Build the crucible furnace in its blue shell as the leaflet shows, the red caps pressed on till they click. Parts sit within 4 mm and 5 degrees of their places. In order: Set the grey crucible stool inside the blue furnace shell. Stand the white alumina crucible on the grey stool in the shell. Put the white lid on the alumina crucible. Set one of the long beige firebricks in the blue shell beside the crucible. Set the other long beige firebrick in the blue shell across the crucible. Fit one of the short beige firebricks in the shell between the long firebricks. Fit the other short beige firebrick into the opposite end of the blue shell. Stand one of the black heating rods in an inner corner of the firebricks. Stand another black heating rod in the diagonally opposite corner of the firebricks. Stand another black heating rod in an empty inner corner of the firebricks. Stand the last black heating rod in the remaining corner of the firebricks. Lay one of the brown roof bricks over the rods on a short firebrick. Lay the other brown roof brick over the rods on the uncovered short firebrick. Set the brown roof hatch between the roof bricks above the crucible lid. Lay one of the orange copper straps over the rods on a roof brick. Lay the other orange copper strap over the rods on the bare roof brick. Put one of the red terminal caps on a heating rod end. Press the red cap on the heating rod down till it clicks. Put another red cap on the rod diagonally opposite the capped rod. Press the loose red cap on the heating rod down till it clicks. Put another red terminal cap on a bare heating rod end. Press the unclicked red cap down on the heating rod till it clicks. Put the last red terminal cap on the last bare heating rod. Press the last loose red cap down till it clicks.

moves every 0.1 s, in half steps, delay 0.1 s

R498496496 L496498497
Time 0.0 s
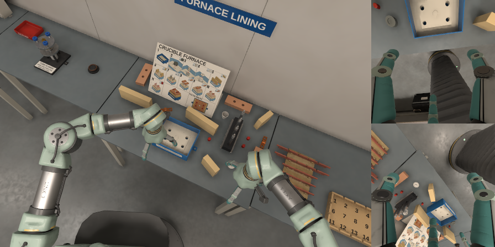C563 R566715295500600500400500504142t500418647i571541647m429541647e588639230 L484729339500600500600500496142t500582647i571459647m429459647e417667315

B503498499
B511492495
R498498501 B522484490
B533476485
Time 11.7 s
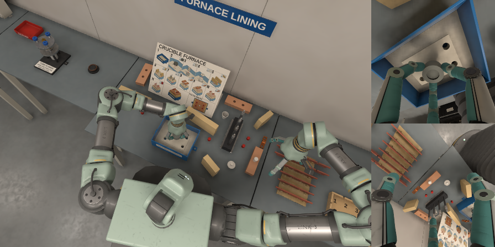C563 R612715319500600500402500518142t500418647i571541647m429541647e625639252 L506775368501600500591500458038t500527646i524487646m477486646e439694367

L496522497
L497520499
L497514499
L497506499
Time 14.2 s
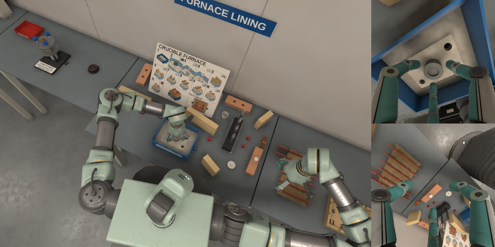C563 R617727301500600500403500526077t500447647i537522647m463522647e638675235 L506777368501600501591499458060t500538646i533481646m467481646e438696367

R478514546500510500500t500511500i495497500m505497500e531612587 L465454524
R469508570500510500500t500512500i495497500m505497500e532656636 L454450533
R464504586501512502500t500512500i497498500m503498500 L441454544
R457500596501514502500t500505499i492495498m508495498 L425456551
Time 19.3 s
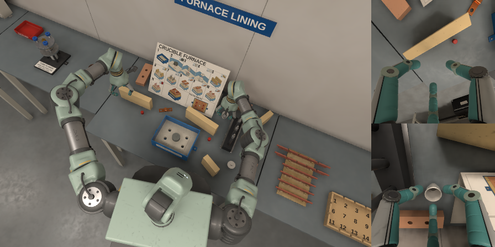C563 R576781407500600499442500582047t500468647i527515647m473515647e586715337 L435752420500600500591500458060t500538646i533481646m467481646e404680357

hold
hold
hold
Rt500506500i496498500m504498500
hold
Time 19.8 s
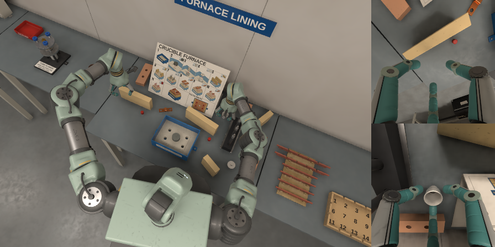C563 R576784407500600500442500582047t500468647i527515647m473515647e585716336 L435752420500600500591500458060t500538646i533481646m467481646e404680357

Rt500506500i496498500m504498500
Rt500506500i496498500m504498500
Rt500506500i496498500m504498500
Rt500506500i496498500m504498500
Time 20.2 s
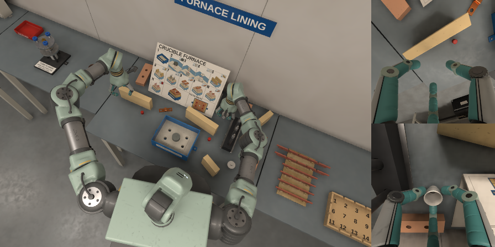C563 R576784407500600500442500582036t500475647i523513647m477513647e585717336 L435752420500600500591500458060t500538646i533481646m467481646e404680357

Rt500501500i499499500m501499500
Rt500504498i495497498m505496498
Rt500507497i491494496m509494496
Rt500507497i491495496
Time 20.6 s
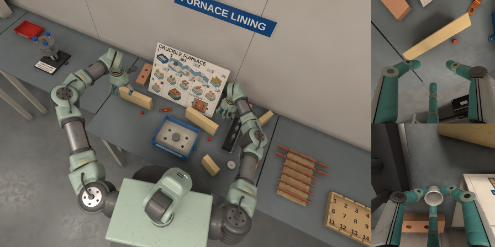C563 R576784407500600500443500582032t500478647i521513647m478513647e585716336 L435752420500600500591500458060t500538646i533481646m467481646e404680357

R500498496t500507497
Ri492496497
R500488496
R500468496
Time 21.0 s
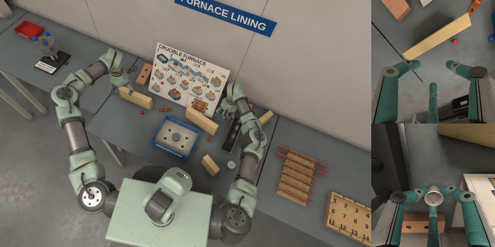C563 R576784407500600500442500582031t500479647i521512646m479512647e585717336 L435752420500600500591500458060t500538646i533481646m467481646e404680357

R497442493501494502500
R490414489501486502500
R475396481501476502500
R454388469500468500500
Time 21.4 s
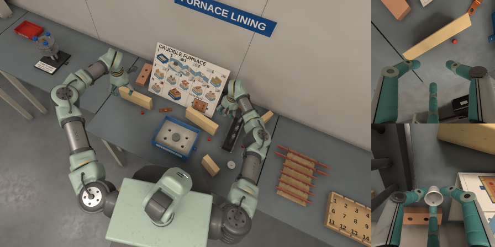C563 R575775406500600500439500579031t500479647i521512646m479512647e588713336 L435752420500600500591500458060t500538646i533481646m467481646e404680357

R430396456500462500500
R410412446500458500500
R396434439500456500500
R387454434498454501500
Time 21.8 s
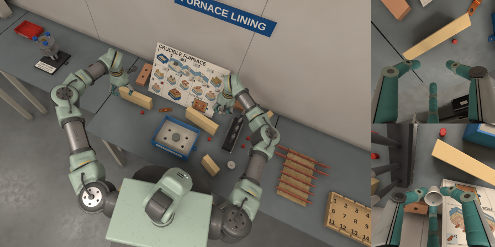C563 R564760400500600501424499565031t500479647i521512646m479512647e594705335 L435752420500600500591500458060t500538646i533481646m467481646e404680357

R386472433498452501500
R384484433498450501500
R384492433500450500500
R383496432500452500500 L501496497
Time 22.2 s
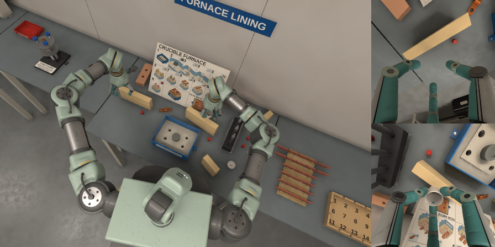C563 R546755390500600501410500543031t500479647i521512646m479512647e592703336 L435752420500600500591500458060t500538646i533481646m467481646e404680357

R382500430500452500500
R381502431498452501500
R381508431498454501500
R381516431498456501500e426528522
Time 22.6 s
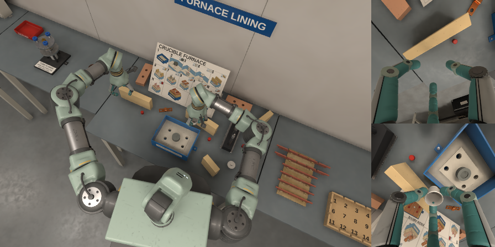C563 R526756380500600500402500518031t500479647i521512646m479512647e586703339 L435752420500600500591500458060t500538646i533481646m467481646e404680357

R392528436500462500500i493495496m509496496e431532518
R410536446501470502500
R436542459501478502500
R461542474499484503500
